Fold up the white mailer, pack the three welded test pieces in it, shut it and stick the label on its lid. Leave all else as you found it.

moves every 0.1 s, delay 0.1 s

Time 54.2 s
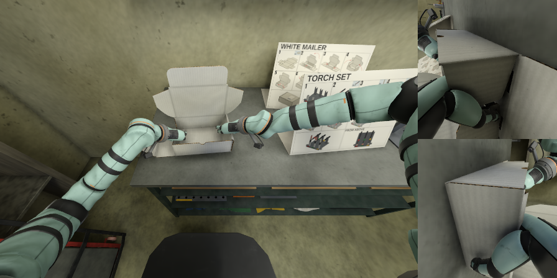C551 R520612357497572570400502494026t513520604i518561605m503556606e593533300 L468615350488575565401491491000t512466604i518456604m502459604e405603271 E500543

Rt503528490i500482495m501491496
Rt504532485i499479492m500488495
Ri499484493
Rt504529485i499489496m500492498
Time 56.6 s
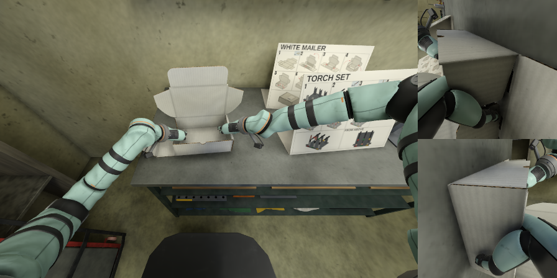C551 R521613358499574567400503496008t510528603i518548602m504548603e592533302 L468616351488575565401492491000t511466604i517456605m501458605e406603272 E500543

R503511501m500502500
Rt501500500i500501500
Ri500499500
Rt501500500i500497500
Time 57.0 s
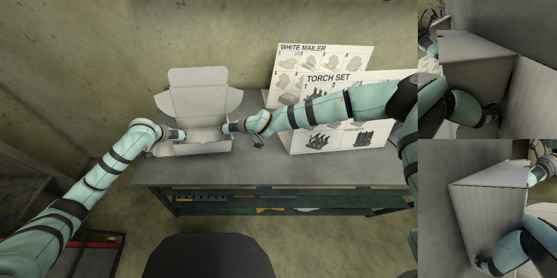C551 R521614358499574567400503496011t510527602i518550603m504551603e592532302 L468616351488575565401492491000t511466604i517456605m501458605e406603272 E500543

hold
hold
R502511501
R501511501
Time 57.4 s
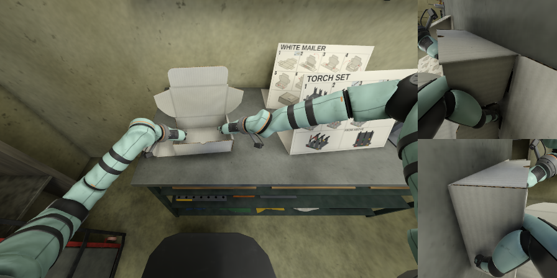C551 R521614358499574567400503496010t511526603i518548603m504551603e592532302 L468616351488575565401492491000t511466604i517456605m501458605e406603272 E500543

R500512501t500501500
R499512501
hold
R500512501
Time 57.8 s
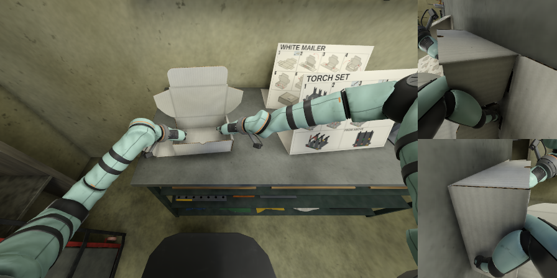C551 R520614358499575567400503495011t510525603i518547603m504551603e591533302 L468616351488575565401491491000t511466604i517456604m501458605e405603272 E500543

Rt501503499
R501511501
R501508501t501504499
R502506501t501505499
hold
Rt501506499
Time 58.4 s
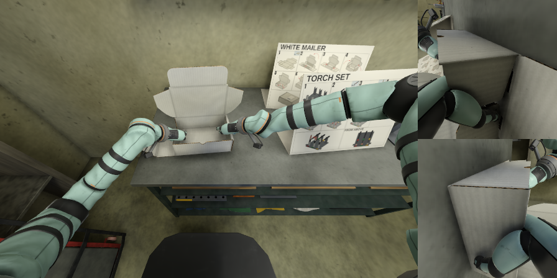C551 R520614357499575567400503495011t510525603i518547603m504551603e592533302 L468616351488575565401492491000t511466604i517456604m501458605e405603272 E500543

Rt501507498
hold
R501506501t502500501i500505503m499502502 Lt500474487i499517491m503508496
R500504500t503507499i500502501m499502501 Lt499492497i500505498m501502499
R499502500t503519494i500493497m500497499 L500499501500500500500t500501500i500499500m500499500
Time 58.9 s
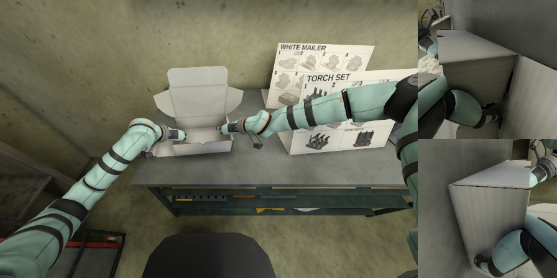C551 R520614357499574567400503495011t511526603i518548603m504551603e592533302 L468616351488575565401492491000t511466604i517456604m502458605e405603272 E500543

Rt505530486i499484492m500492496 L497480501496500500500t500501500i500498500m498499500
Rt504527487i499487494m500493497 L494459500492499499500t500501500i500498500m499498500
Rt503521491i500491497m500496499 L489450499489495498500t499502500i500498500m499498500e491467525
Rt501513496i501494499m500500501 L485452497488491496500t499505499i500494500m498491500
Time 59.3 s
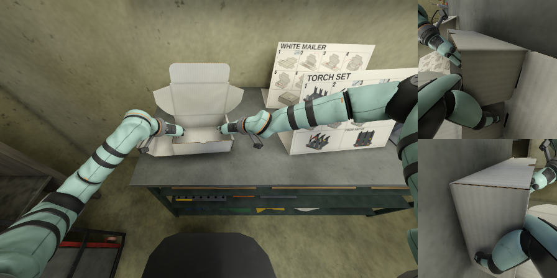C551 R519613357498573568400502495004t513530603i517546602m503548602e592533300 L466607350488579560401492491002t512469605i517453605m502456605e402597275 E500543

Rt501511497i500496499 L479466494487484493500t500510499i500488500m500486499
Rt501507498i499499500m500502501 L474481493486477491500t501514500i500484501m501486500
Rt500505499i499501500m500502501 L472490493487474490500i500488500m501488500
Rt500502499i500502500m500503501 L472493492487473490500i500495500m502493500
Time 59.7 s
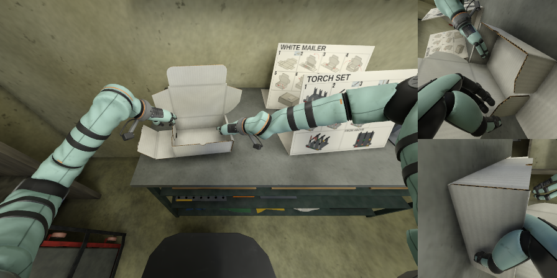C551 R519614357498573568400502495006t513529603i517547603m503548603e592534301 L458593347485590540405498469022t512478604i517443605m501444605e396586280 E500543

Rt500501500i500503501 L472494491487473490500e483491489
Rt500499500m500502501 L472495492488473490500m501499500
Rt500501500i500503501 L472498493490473490500
Rt500498501i500503501m500501501 L472500495491472491500
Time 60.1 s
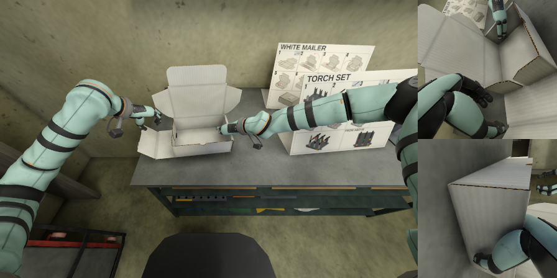C551 R519614357498573568400502495010t513527604i517550604m503551604e592533301 L445591343488598516425502434034t512484605i517438605m503437605e388581274 E500543

L473505499494471492500
L474508502497471492500e493504485
L475511504498470493500e496508487
L477515505499470494500e498509489
